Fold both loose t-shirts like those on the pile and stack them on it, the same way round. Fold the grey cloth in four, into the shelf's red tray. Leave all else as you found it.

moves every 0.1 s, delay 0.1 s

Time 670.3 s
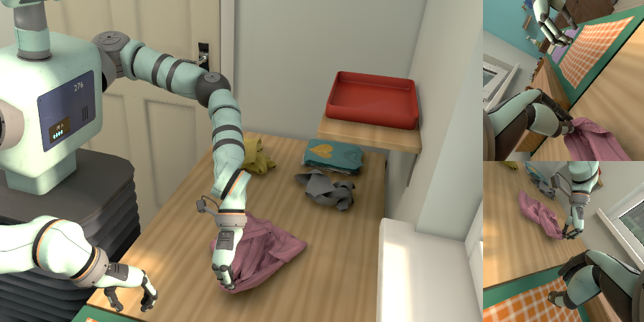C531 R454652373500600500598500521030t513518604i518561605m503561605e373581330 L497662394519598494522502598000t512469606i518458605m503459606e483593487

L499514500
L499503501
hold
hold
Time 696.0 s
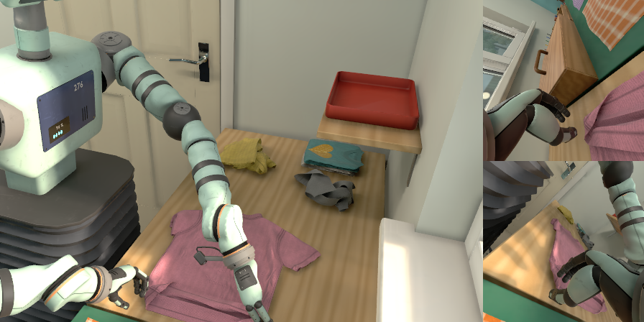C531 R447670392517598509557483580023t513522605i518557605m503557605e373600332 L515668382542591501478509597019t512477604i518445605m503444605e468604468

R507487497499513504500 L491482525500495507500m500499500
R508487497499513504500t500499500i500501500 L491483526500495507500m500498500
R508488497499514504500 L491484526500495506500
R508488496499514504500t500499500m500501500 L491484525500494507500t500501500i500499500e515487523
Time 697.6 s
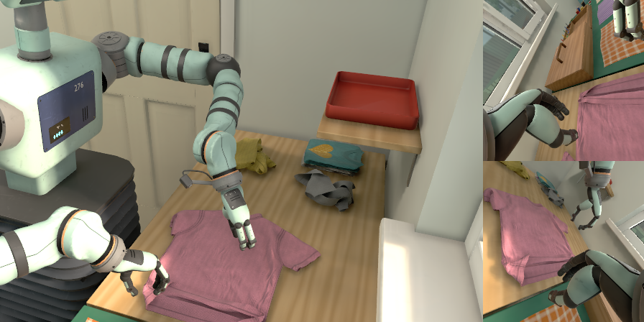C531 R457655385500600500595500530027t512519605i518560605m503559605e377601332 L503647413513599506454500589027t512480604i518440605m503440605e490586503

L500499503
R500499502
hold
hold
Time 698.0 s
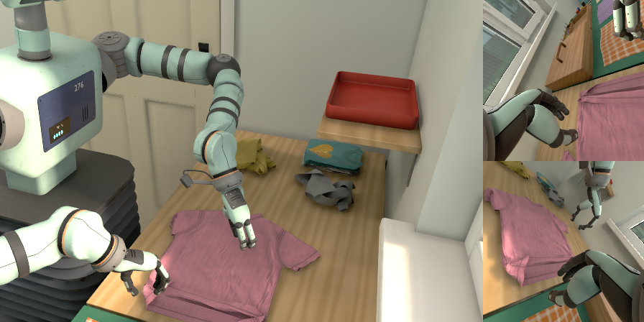C531 R457655385500600500595500530027t512519605i518560605m503559605e378601332 L503647413513599506454500589027t512480604i518440605m503440605e490586504

R499498501
R499499502 L498498503500501500500
R499501505500504500500 L491501515499503502500
R500504509500508500500 L483504527499505503500
R500505511500509500500 L479505532499507503500
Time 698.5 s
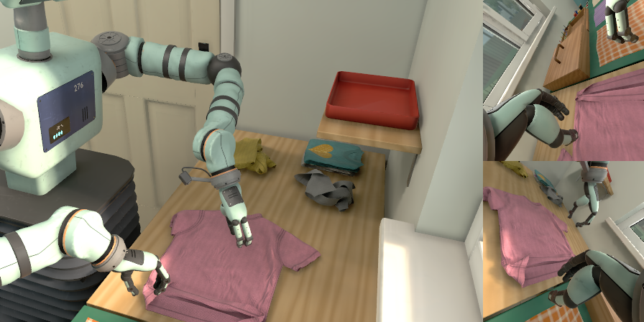C531 R457656386500600500597500526027t512519605i518560605m503559605e378603332 L500648417511599505456500590027t512480604i518440605m503440605e490587507

R500505511500509500500 L479505532499507504500
R500505510499509500500 L479506531499507504500
R500505510499509500500i500499500 L479506531499507504500
R500505510500509500500 L479506532499507504500
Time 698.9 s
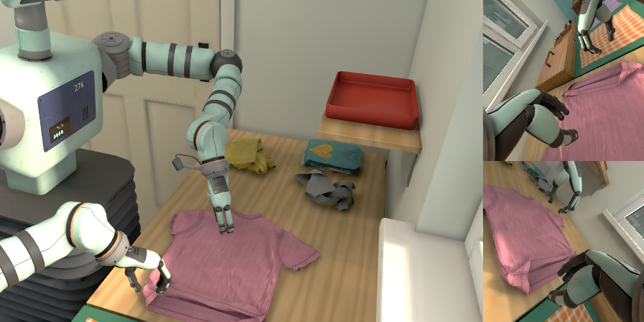C531 R457659391500600500599500512027t512519605i518560605m503559605e381611335 L491651431507600502466500594027t512480604i518440605m503440605e491588521

R500505510500508500500t500501500 L479505532499507504500e496499530
R500505511500508500500 L479505532499507504500e495498529
R500505510500509500500 L478506530499507504500
R500506509500509500500 L476510525500507502500m500501500
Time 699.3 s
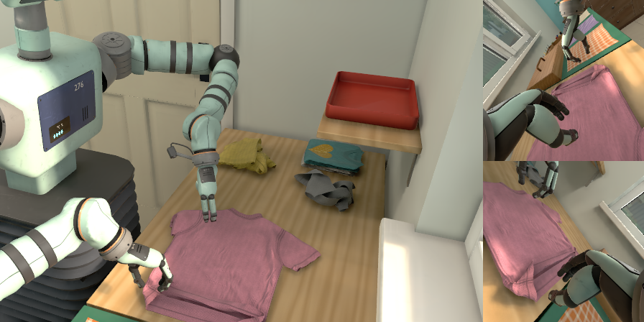C531 R458662395500600500600500499026t512520605i518559605m503559605e384619339 L481654444502600500477501597027t512480604i518440605m503440605e489589535

R500506508499509500500 L475512520500506501500i500499500m501500500
R500507507499508500500 L474512517500506501500i500501500m500501500
R500507507500508500500 L473513517501507501500i500499500m500499500
R500507507500508500500 L474513517501507500500t501496500i500502500m500501500
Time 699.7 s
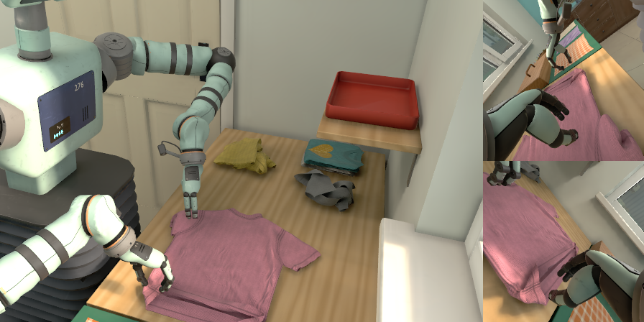C531 R458665398500600500599500485026t513520605i518559605m503559605e386627344 L470660453500600500486500599027t512480604i518440605m504441605e486593543

R500507508500508499500 L474513517500507500500t501500500i500501500
R499507508500509499500 L474513517500507500500t501498500i500502500
R499507507500508500500 L475513516500506500500t500502500i500501500
R499510505 L483519510500504500500
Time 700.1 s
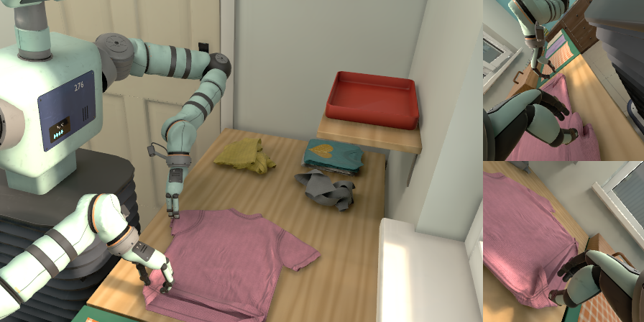C531 R458669401500600500596500472026t513520605i518559605m503559605e387634350 L459666460500600500497500600025t513479604i518442605m504441605e483599549

R499513502499501500500 L492523503
R499511501 L497518500i500499500
R499507500 L499510500
R499505500 L500507500
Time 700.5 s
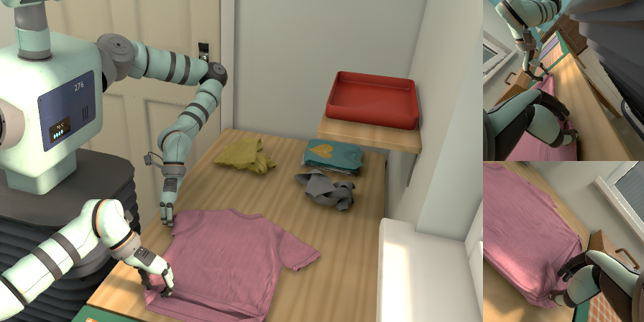C531 R458675402500600500595500470026t513520605i518559605m503559605e387638353 L456675462500600500499500600026t513480604i518442605m504441605e480606550

R499504500 L499507500
R499502500
L499500500
Lt500495500i500503500m500501500
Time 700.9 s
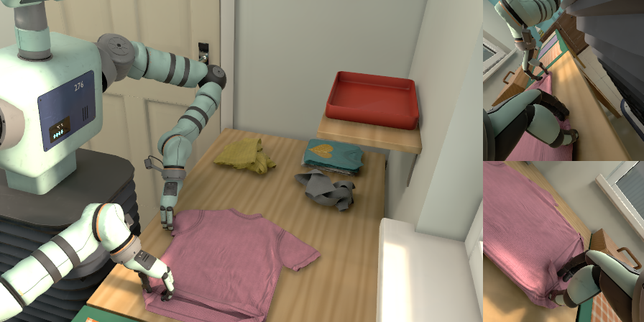C531 R458676402500600499595500470026t513520605i518559605m503559605e386638353 L456677462500600500499500600026t513480604i518441605m504442605e479608550

Lt501491499i500505499m500502500
Lt501491498i500505499
Lt500494499m500503500
Lt500499500m500502500
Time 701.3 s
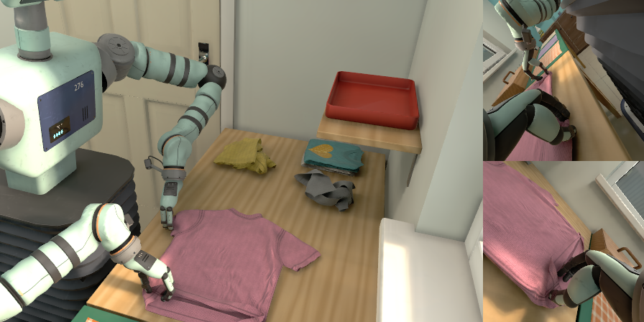C531 R458676402500600500595500470026t513520605i518559605m503559605e386638353 L456677461500600500499500600016t514473603i518446604m504443604e479608550

R500498500e502497498 Lt499502501i500499501
Re502497498
Lt500503501
R499499500
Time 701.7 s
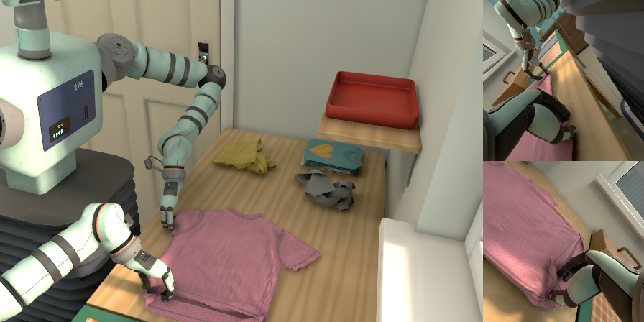C531 R458676402500600499595500470026t513520605i518559605m503559605e387637352 L456677461500600500499500600016t513474604i518445605m504445604e479608550

hold
Rt500502500i500499500m500499500 L500499501m500500501
Rt501507498i500495499m501497499 Lt500502500
Rt501512497i499492498m501496499 Lt500503500i500499500m500499500
Rt501513497i499492498m500495499 Li500498500m500499500
R499499501i499494499 Lt500499500i500501500m499500500
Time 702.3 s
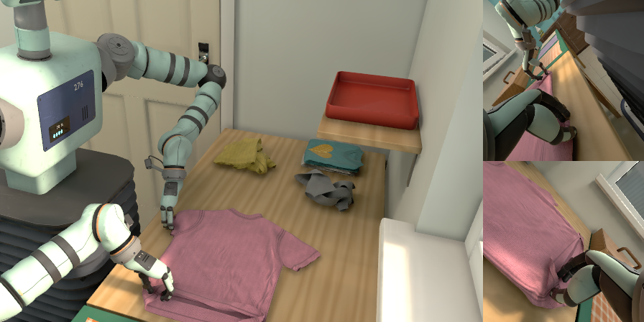C531 R458676402500600499595500470017t513526603i518554605m504557605e387637352 L456677462500600500499500600018t513476604i518445605m504445605e479608550

R498499501t500506498i500496499m500497499 L500500501t500494499i500504499m500502500
Rt500504499i500497499m500497499 Lt501489497i500507498m500503499
Rt500501500i500499500m500498500 L499499501t501487497i499508498m500504499
Rt500502500i500498500m500498500 L499499501
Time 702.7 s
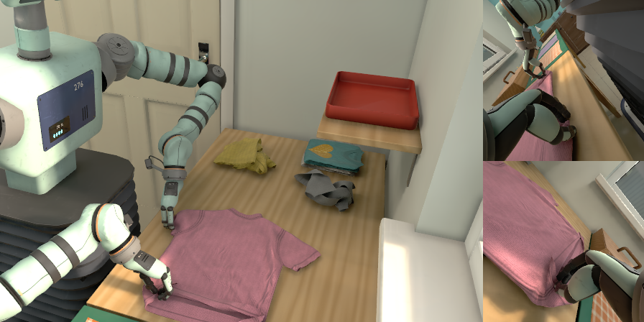C531 R458677402500600499595500470002t514535601i517548603m504553604e386637352 L456677462500600500499500600013t513472603i518448604m503446604e479608550

R499498501t500502500i500497500m500498500
R498498501t500504499i500496499 L499499501t500497499i500503500m500503500
Rm500497500 L499499502t500497499
Rt500504499i500496499 Li500503499m500503500
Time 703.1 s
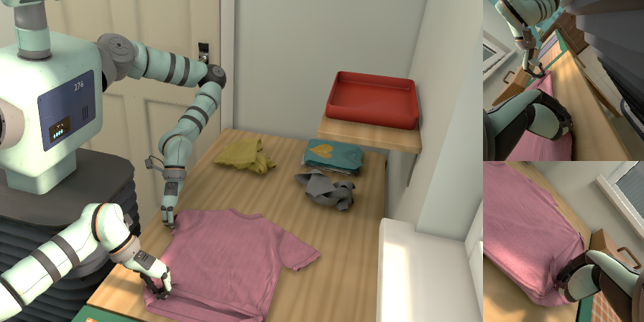C531 R458676402500600500595500470000t514536601i517547604m503550604e386637352 L456678462500600500499500600000t514463601i517453603m503449604e479608551

Lt500497499i500503499
Rt501504499m500498500 Lt500496499i500504499m500502500
Rt501504499i500495499
R498499500t501505499 L500499501m500502500
Rm500499499 Lt500495499i500505499
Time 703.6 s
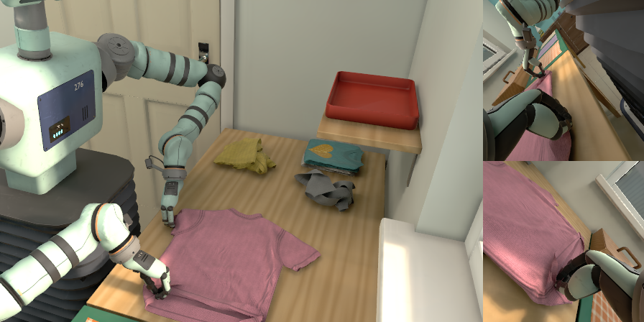C531 R457676402500600499595500470000t513538601i517547604m503547604e386637352 L456678462500600500499500600000t514462601i517454604m503452604e479608551

R498498501i500495498m500498499 Lm500502500
Rt501505498 L500499501i500505498
Lt501494498i500506498m500502499
Rm500499500 L499499501m500502499
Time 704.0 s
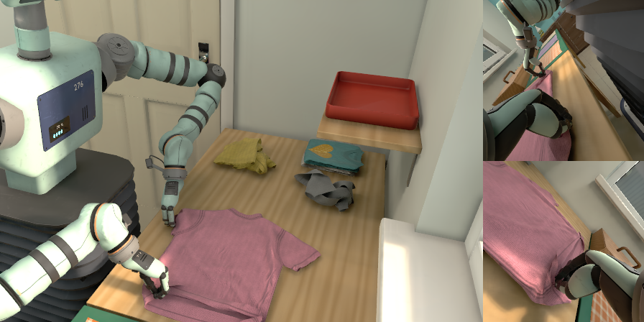C531 R457676402500600500595500470000t513539602i518545604m503546603e386637352 L456678463500600500499500600000t513462602i518454604m503454604e479608551

hold
R496495498 L498494502
R491489495 L496488505m501502500
R489487494 L495484506
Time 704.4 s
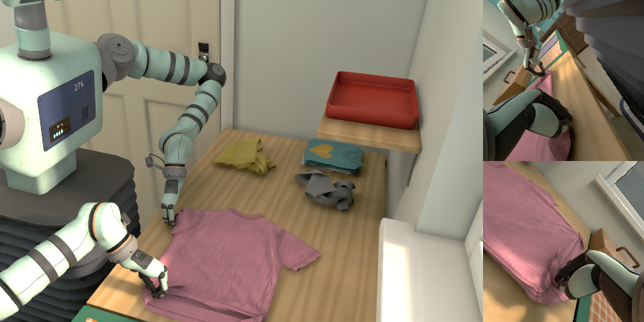C531 R456675401500600500595500470000t513539602i518545604m503545603e385637352 L456676463500600500499500600000t513462602i518455604m503454604e479607552

R489488494 L495484506t501494498
R491492494 L495487506i499506498m500502499e502489503
R492498494t500496503i500500501m500500502 L496490505
R492502494t500497503i500499501m500499502 L497491505t501493497i499507497
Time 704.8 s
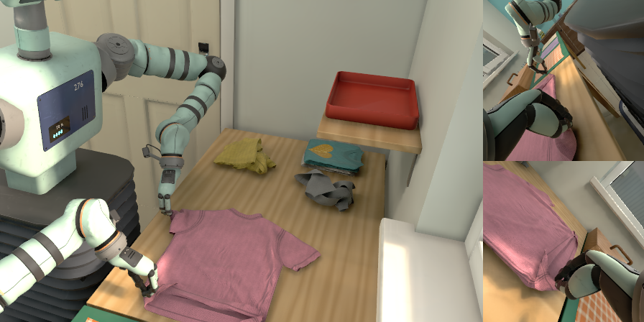C531 R452671399500600500595500470000t513539602i518545604m503545603e381634349 L454670466501600500499500600000t513462602i518455605m504455604e479603554

R492503494m500498501 L496492505m500502499
R492503495t500501501i499496500m500496500 L496492505
R493502495t501503499i499497499m500499499 L496492505
R495500497t501509497i499494498m500497499 L497494504
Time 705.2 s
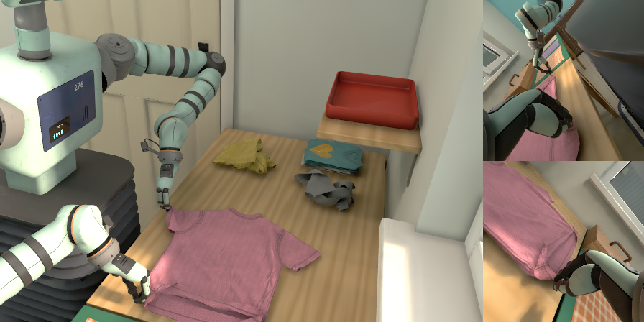C531 R449673396500600500595500470000t512536605i518545606m503543605e377632347 L453667468500600500499500600000t513462602i518455604m504455604e479600556

Rt501511496i499493497m500497499
R500499500t501504499i500497499m500498500
R500499500
hold
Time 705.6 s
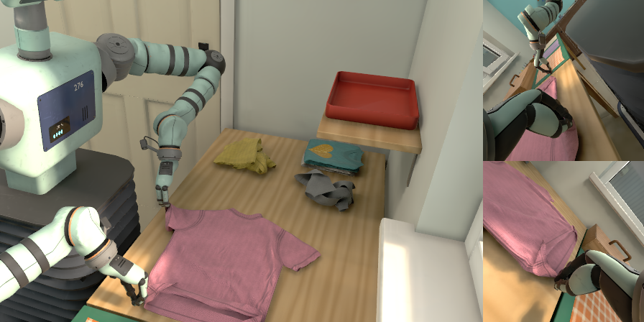C531 R448673395500600499595500470000t512537604i517544605m503543605e376631346 L452666469500600500499500600000t513462602i518455604m504455604e478599557

R499498501500499500500
R501497502500493500500t501502499i500498499m500501499
R503495502500486500500t501500500i500499500m500501500
R503494503500483500500t500493500i500505500m500507500
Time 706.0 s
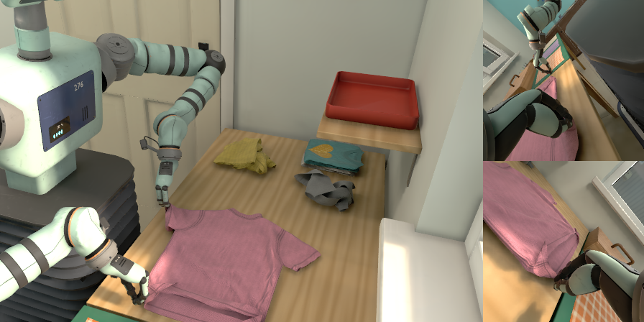C531 R449673396500600499597500478000t512536604i518544605m503543605e376629345 L452666469500600500499500600000t513462602i518455604m504455604e478599557

R503494503500482500500t500497500i500501500m500503500
R503494503501482500500t500492500i500506500m500507500
R503494503501482500500t500497500i500502500m500501500
R503494503500482500500t500493500i500507500m500506500
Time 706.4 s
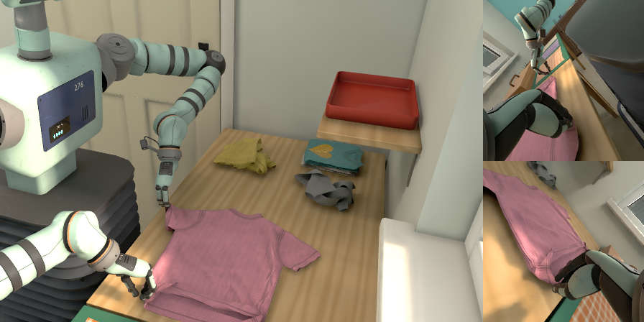C531 R450671397500600500600500505005t512531605i518548605m503548605e378621339 L452666469500600500499500600000t513462602i518455604m504455604e478599557

R503495503500482500500t500498500i500502500m500502500
R503495503501483500500t500494500i500506500m500506500
R503494504501483500500t500498500i500501500m500502500
R503497504500483500500t500495500i500504500m500504500
